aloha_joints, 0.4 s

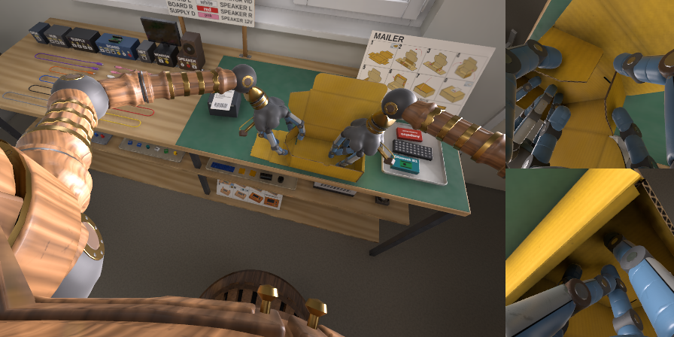R joints 48 72 -102 97 79 -71 -40, 675 -170 793, 0 22 -98, -1 98 22, 0, tips 0 28 160, 32 5 190, -1 36 190, -31 3 189. L joints 45 72 -103 96 95 -53 -46, 677 43 826, 0 -57 -82, 0 82 -57, 79, tips 0 49 179, 56 1 181, 0 -49 179, -55 1 181. Torso joints 313. Base. Camera 100 18 1542, 50 14 -86, 26 -97 0
[0.785, 1.259, -1.789, 1.672, 1.662, -0.923, -0.797, 0.40, 0.000, 0.049, 0.179, 0.056, 0.001, 0.181, 0.000, -0.049, 0.179, -0.055, 0.001, 0.181, 0.840, 1.264, -1.774, 1.695, 1.378, -1.242, -0.704, 0.00, 0.000, 0.028, 0.160, 0.032, 0.005, 0.190, -0.001, 0.036, 0.190, -0.031, 0.003, 0.189, 0.313, 0.000, 0.000, 0.000]

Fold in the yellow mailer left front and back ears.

[0.848, 1.108, -1.741, 1.636, 1.763, -0.848, -0.979, 0.40, 0.000, 0.049, 0.179, 0.049, -0.002, 0.178, 0.000, -0.049, 0.179, -0.049, -0.002, 0.178, 0.835, 1.253, -1.787, 1.683, 1.366, -1.233, -0.705, 0.00, 0.000, 0.030, 0.158, 0.030, 0.003, 0.188, -0.001, 0.034, 0.190, -0.036, 0.001, 0.190, 0.313, 0.000, 0.000, 0.000]
